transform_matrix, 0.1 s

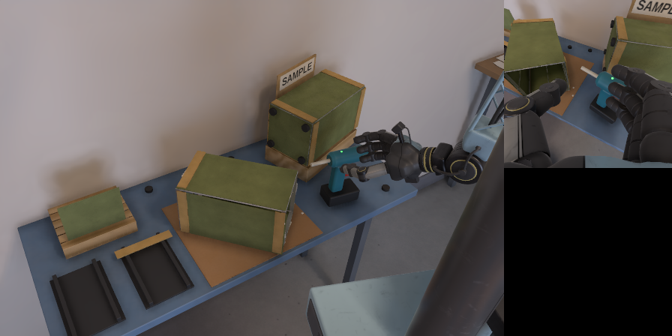R 604 -33 232, 65 61 -44, 70 -72 3, 68, tips 0 -47 176, 30 45 178, 0 44 178, -30 45 178. Base. Camera -243 426 986, 74 -16 -65, -19 -98 3
matrix: 0.300 0.695 0.653 0.604 0.327 -0.718 0.614 -0.033 0.896 0.030 -0.443 0.232; gripper: 0.068; thumb: 0.000 -0.047 0.176; index: 0.030 0.045 0.178; middle: 0.000 0.044 0.178; ring: -0.030 0.045 0.178
base: 0.000 0.000 0.000

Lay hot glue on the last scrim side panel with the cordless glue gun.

matrix: 0.300 0.609 0.734 0.601 0.247 -0.793 0.556 -0.044 0.921 0.015 -0.389 0.196; index: 0.030 0.044 0.178; middle: 0.000 0.045 0.178
